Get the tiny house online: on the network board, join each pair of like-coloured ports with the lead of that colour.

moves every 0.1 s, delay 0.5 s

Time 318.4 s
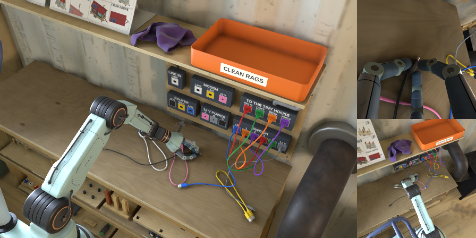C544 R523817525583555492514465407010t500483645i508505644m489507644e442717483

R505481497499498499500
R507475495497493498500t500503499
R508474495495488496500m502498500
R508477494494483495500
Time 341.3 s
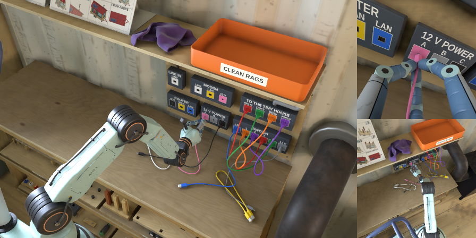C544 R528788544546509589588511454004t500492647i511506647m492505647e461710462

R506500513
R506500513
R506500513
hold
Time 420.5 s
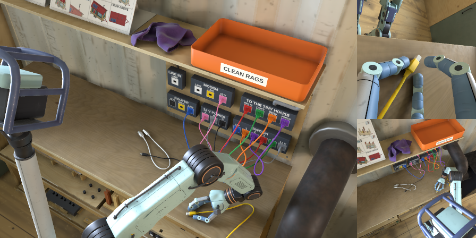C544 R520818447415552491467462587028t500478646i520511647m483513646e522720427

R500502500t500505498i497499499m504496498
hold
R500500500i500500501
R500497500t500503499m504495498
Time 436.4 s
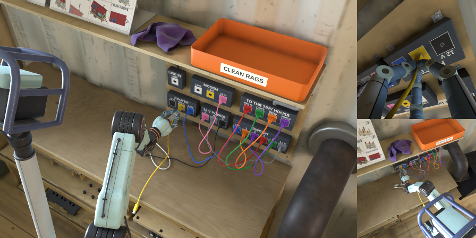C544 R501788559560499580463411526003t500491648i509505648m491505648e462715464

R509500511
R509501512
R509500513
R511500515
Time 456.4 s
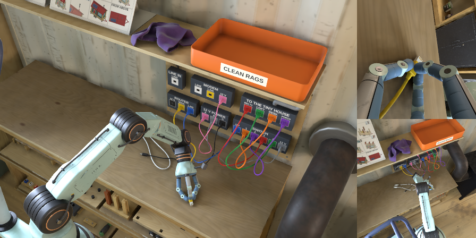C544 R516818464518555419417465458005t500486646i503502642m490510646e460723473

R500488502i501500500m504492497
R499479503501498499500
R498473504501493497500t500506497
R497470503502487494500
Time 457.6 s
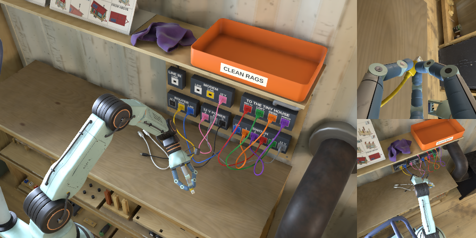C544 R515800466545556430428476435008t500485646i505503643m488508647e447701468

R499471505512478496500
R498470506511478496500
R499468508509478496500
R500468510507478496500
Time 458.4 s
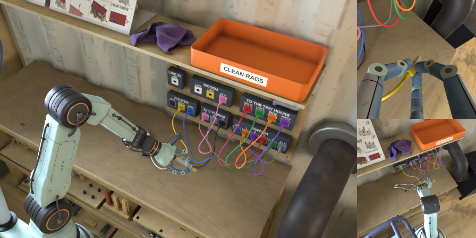C544 R514775472582557494485512402008t500485646i505503643m488508647e424671440

R503474520497480493500m505492497
R504476523496481493500t500507497i499499499m506491495
R505478525495481492500t500506498i501500500m505492496
R505482528494480492500i500500499m506492496
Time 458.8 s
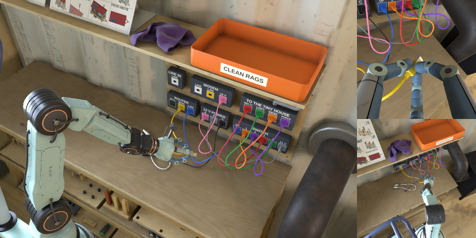C544 R514761477582551525518519403007t500485646i505503643m488508647e414665429

R507486530493480493500t500508496i499499499m507491495
R509489533492479493500t500507497i499500500m505492496
R510494535491479493500t500508496i498499499m507491495
R511498537490480493500t500509496i497499499m508490494
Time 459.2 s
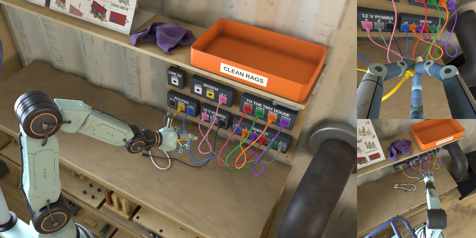C544 R515750486577544546546511412007t500485646i505503643m488508647e411664425

R513503539488480493500t500510495i496498498m510489493
R515507541487480494500t500511494i495497497m512488492
R517510542487482494500t500513494i495497496m513487491
R517512541489484493500
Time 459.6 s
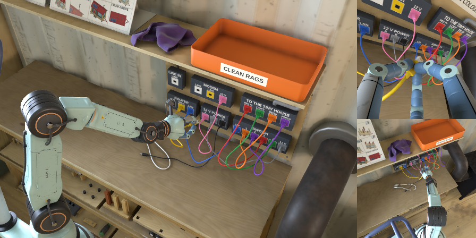C544 R517743500566542562570496429006t500485646i504502642m488508646e415665427

R516511537492489494500t500512494i496497497
R513509531495494496500i497498498
R510506523
R508503515t500511495i499499500m512487492
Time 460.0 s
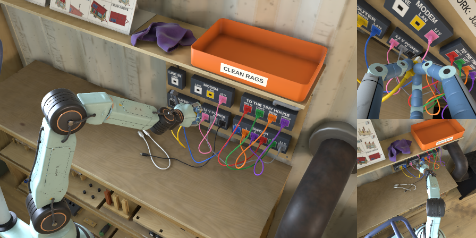C544 R523744517550549572586478454004t500486646i502501641m488508646e426670435

R504500507t500508496i502501501m508489494
R501499502
hold
Ri499499500
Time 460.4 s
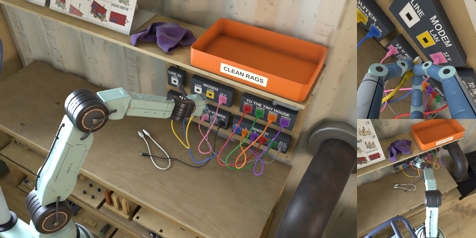C544 R530749533542555572590466473004t500486646i501501640m488508646e438678444

Rt500506497i503501502m504492497
hold
R500500499
hold
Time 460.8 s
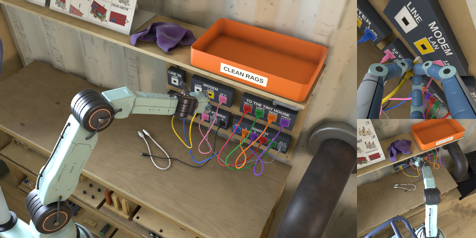C544 R532749537542554572590466473005t500486646i502501641m488508646e440680446

hold
hold
R497500495501500499500
R493499491502501498500
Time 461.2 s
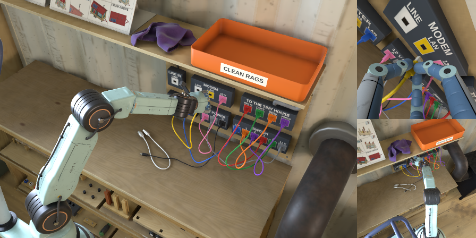C544 R532749537542554573590466473006t500485646i504502642m488508647e440680446

R493498492503502496500
R495499495503503494500
R496499497503505493500
R496500497501506493500
R495499498499506493500
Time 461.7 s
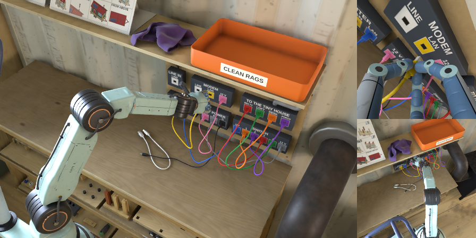C544 R531749536543554573590465473007t500485646i505503643m488508647e440680446

R495499498497506494500
R495499498496506495500
R493498499494505496500
R490495500491504500500
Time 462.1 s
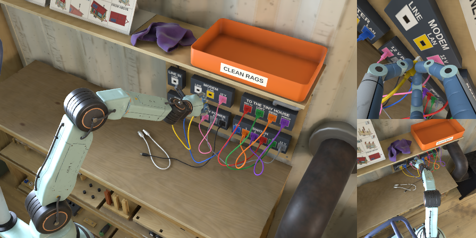C544 R529748534550546573585460467007t500485646i505503643m488508647e436677444

R488493500489503504500
R488492502490500506500
R487492505491497507500
R489494506493496508500
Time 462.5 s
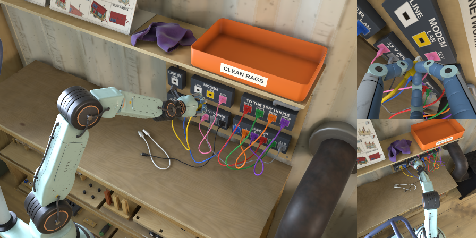C544 R527748532561544566578451461007t500485646i505503643m488508647e432675444

R492495505497495507500
R494496503501494506500
R495496503503493505500
R495496503504493503500
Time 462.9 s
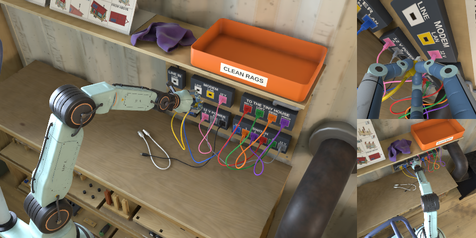C544 R522746532561555557578448465007t500485646i505503643m488508647e427673443

R494496504505494502500
R494495505505495501500
hold
hold
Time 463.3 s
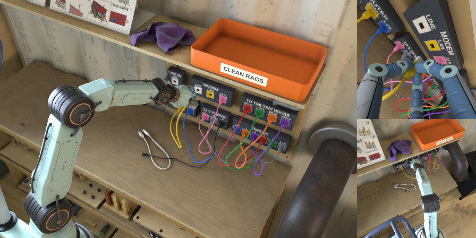C544 R518744534551564558586455474007t500485646i505503643m488508647e427673443

hold
B499498500
B494493500
R500500499501500501500 B486485500
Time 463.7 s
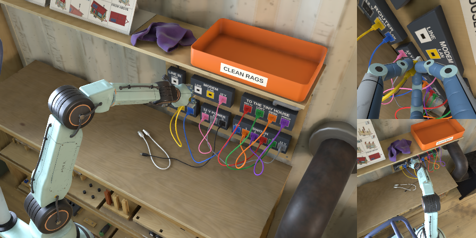C544 R515742536543561566589460479007t500485646i505503643m488508647e427673442

B479477500
B476473500
B476473500
B480477500
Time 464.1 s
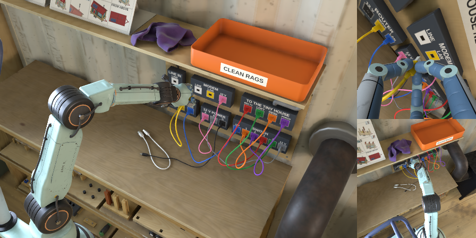C544 R515742536543561567589460480007t500485646i505503643m488508647e428673441

B486484500
B494493500
hold
hold
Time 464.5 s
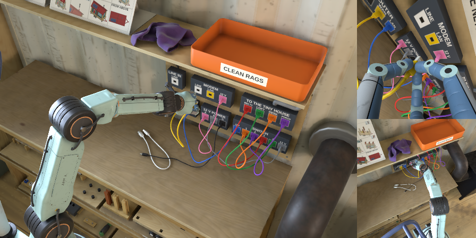C544 R519742522542560567589461479007t500485646i505503643m488508647e431673430

hold
hold
hold
hold
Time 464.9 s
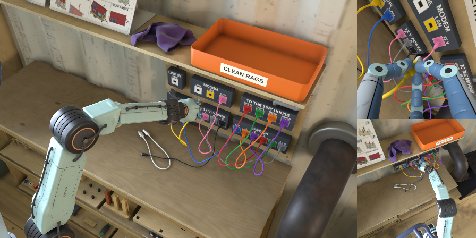C544 R522742515542560568590461479007t500485646i505503643m488508647e434673420

hold
R502505508
R504510517
R508515527500499500500
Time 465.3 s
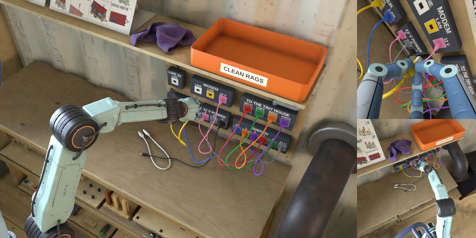C544 R521742516542561567589461479007t500485646i505503643m488508647e434673421

R511516533
R514513533500499499500t500507497i499500500m506491496
R515507531t500508496i497499498m507490494
R513502525t500509496i496498498m509489494
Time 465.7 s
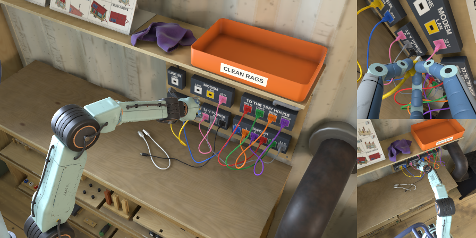C544 R522743518542561567589460479007t500485646i505503643m488508647e435673422

R511500519t500510495i495497496m510488492
R506500510t500509496i498499499m508489494
Rt500508497i501501501m506490495
Rt500509496i500500501m508489494
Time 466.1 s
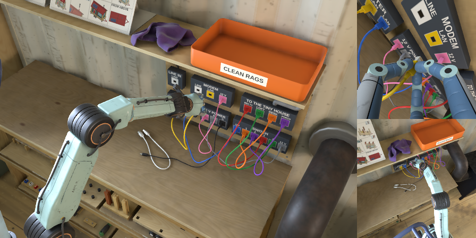C544 R527749532542561568590460481007t500485646i505503643m488508647e442681431

hold
Ri499499499
hold
hold
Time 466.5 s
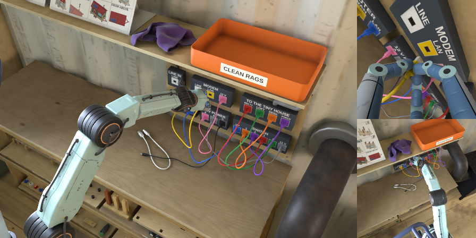C544 R531750538542561568590460481005t500486646i502501641m488508646e447687437

R499500501
hold
hold
hold
R505498511500500501500i500501500m506489495
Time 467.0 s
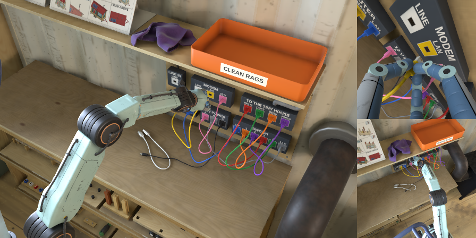C544 R531750538542560568589460481005t500485646i502501641m488508646e447687437

R510497520i501501501
R509499516500500501500t500508496
R505500507t500506497i503501502m504492497
R502500501t500505498i504502502m503494498
R501501500
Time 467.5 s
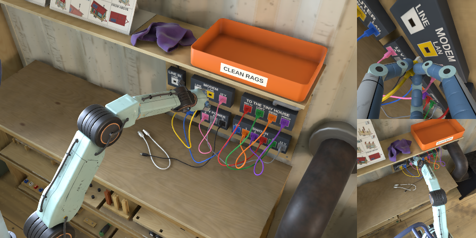C544 R531750539542560568589460481005t500485646i502501641m488508646e446687437

R502502501
R502502502
Rm504493497
R502501502t500506497i498499499m505492496
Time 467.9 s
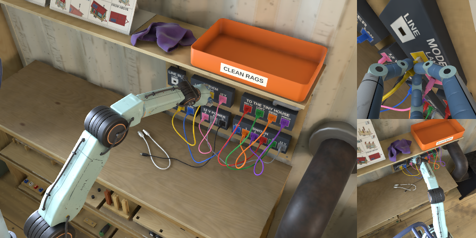C544 R534749545541561568590461481006t500485646i503502642m488508646e450692441

R502500503t500507496i497498498m507492495
R502500503t500508496i496498498m508491495
R501500503t500509496i496498498m509491495
R502500503t500510496i496498498m510491494
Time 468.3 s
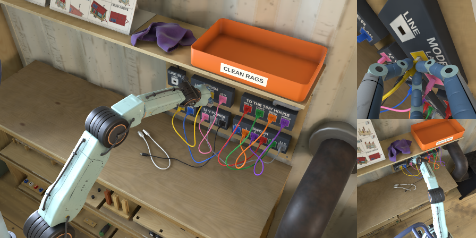C544 R534749545541561568590461481009t500485647i506504644m487508647e450693441

hold
Ri498499499
Ri499499499
hold
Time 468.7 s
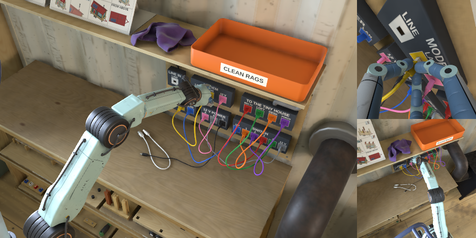C544 R535749545541561568590461481007t500485646i504502642m488507646e451693442

Rt500511495i497498498m512489493
R500500502t500512494i496497497m513489492
R500499502499500500500m513489491
R500499503498500500500
R500499503498500500500
R501500502
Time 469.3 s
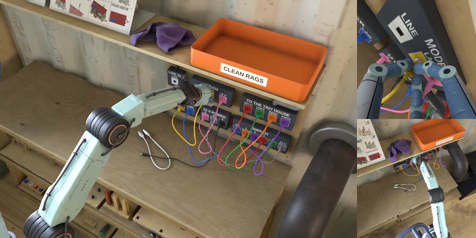C544 R535749545541561568590461481005t500486646i502501641m488508646e451693442

R503501501
hold
R502503502
R501503503
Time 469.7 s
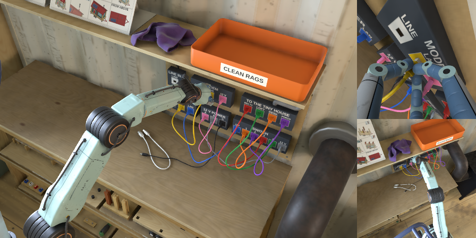C544 R534748546541562567590461482004t500486646i502501641m488508646e451693442

R500503503
R500501503
hold
R501501503
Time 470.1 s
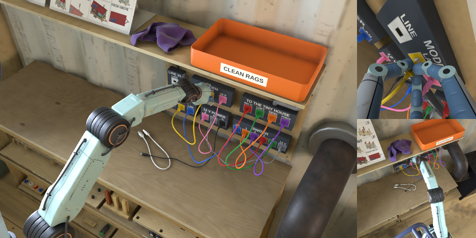C544 R535748546541563566590461482004t500486646i502501641m488508646e451694442

R502501503
Rt500513494i498498499m513488492
R502502502
hold
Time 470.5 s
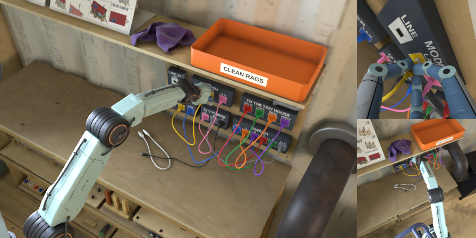C544 R534748546541563566590461482004t500486646i501501640m488508646e451694442

hold
R501501501
hold
hold
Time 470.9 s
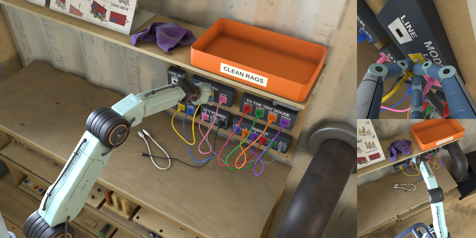C544 R535748546541563566590461482004t500486646i501501640m488507646e451694443

hold
R500500500
hold
hold
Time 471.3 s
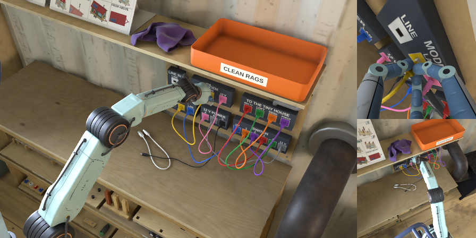C544 R535748546541563566590461482004t500486646i501501641m488508646e451694442

hold
R501501501t499512494m513489492
R501501502t500506497i499499499m506494496
R502502503t500499500i501500500m499500500
Rt500498500i502501500m498501500
R501502502t500496500i504503501m497502500
R499502501503498499500
R498501499506498498500
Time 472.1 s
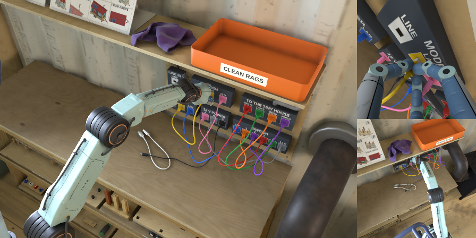C544 R535748545541563566590461482004t500486646i502501641m488508646e451693442

R499501497507499497500m499500500
R499502497506500497500i501500500
R499502498505501496500i504502501
R499502498504501496500i507504503
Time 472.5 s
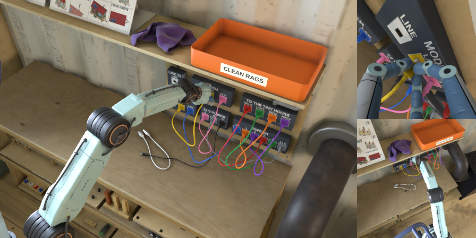C544 R535749546541563566590461482009t500483646i503501641m485509647e451694443

R499502498503500498500i508505504
R499502498504499499500i507504504
R499502498505498499500i505503502
R499501498505499498500i503502501
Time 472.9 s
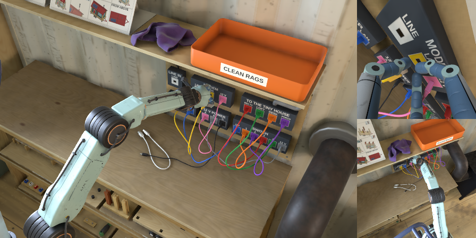C544 R534749546542555573589459480013t500481646i505503641m484510647e450692441

R498501498504500497500i502501501
R498501498504500497500
R499501498504501497500
R500502498504502496500
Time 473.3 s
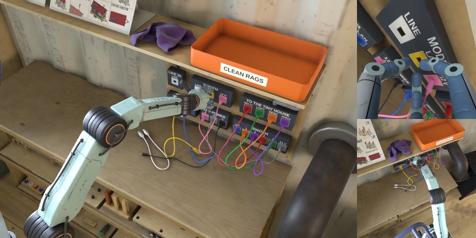C544 R534750545544549575587457477019t500481646i513508645m484510647e449690440

R498503497506500496500
R497504496507499496500
R498503495508500495500
R498504496509501494500
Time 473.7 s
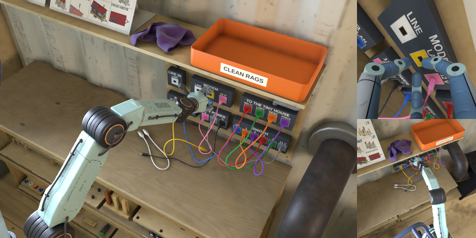C544 R533750544545542579586455475022t500481646i516510647m484510647e449690439

R498505496512501493500
R498505495514500492500
R500503496509500494500
hold
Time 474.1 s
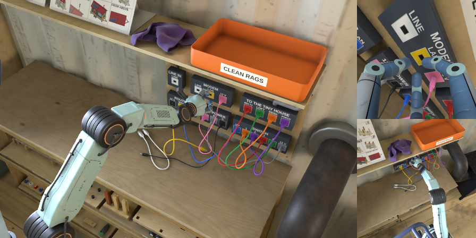C544 R532751543547533582583453471022t500481646i516510647m484510647e449689438

hold
R501501501t500493500i505503500m495503500
R502502502t500482500i516509500m484508500
R501501500t500471500i525514500m475514500
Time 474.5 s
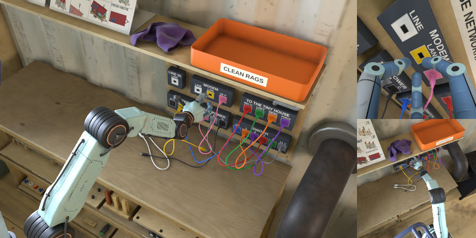C544 R531753541550513585578451462022t500481646i516510647m484510647e451692440

R497500495t500473500i525514500m476514500
R492498488
R489496482
R483498476499499499500
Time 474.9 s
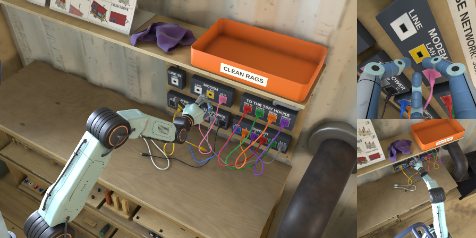C544 R532753541551510586577450460024t500480646i517510647m483510647e452693440

R478501472497496498500
R477503474491489497500m499500500
R480505478486483495500
R483508482484481495500
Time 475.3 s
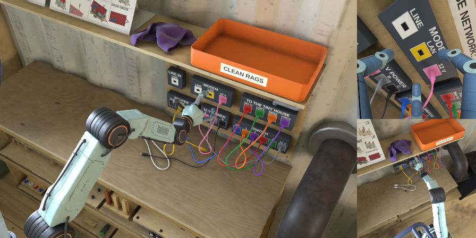C544 R531753538551510586577450460082t500450647i542524647m458525647e451691439

R485510485483480495500
R486509488483480494500
R488509489483480494500
R488509491483480494500
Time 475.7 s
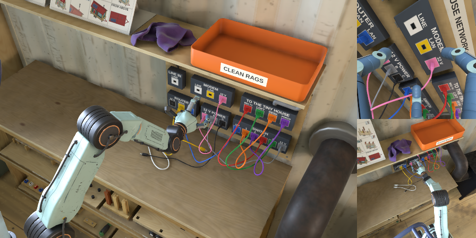C544 R522753527544514589578445469088t500448646i545526647m455526647e447684432

R489510492483480494500
R489510493483480494500
R490510493483480494500
R490510494483481494500
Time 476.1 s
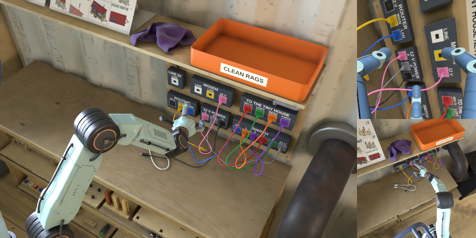C544 R514758521521533592576436506089t500448646i545526647m455526647e447681426

R489511494483481494500
R489511495484480495500
R489511496483480495500
R489511496483481494500
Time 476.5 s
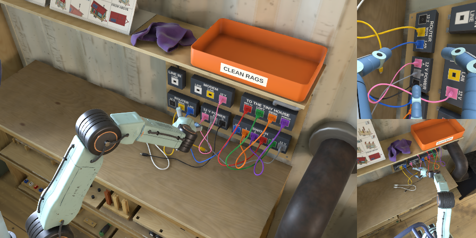C544 R508762517499555584562435544089t500448646i545526647m455526647e448681425

R489512496484481494500
R489513496483480494500
R488514497483480494500
R488514497484481494500
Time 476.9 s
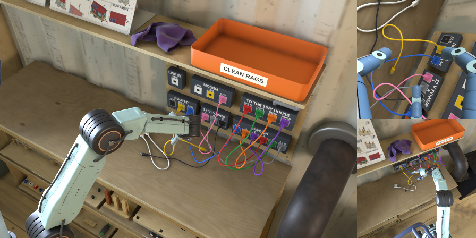C544 R503767513483574564540445574089t500448646i545526647m455526647e450684428

R487514497484481494500
R486516497484481494500
R486518498483481494500
R485522498483481494500
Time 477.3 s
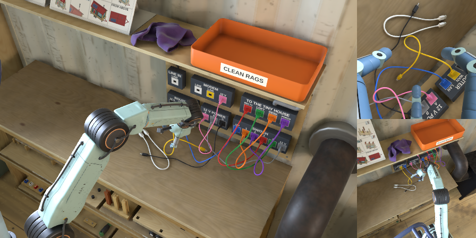C544 R499773511475590537510465593089t500448646i546526647m455526647e452689435

R484525499485482495500
R488525501490489497500
R493523503496495498500
R497514503
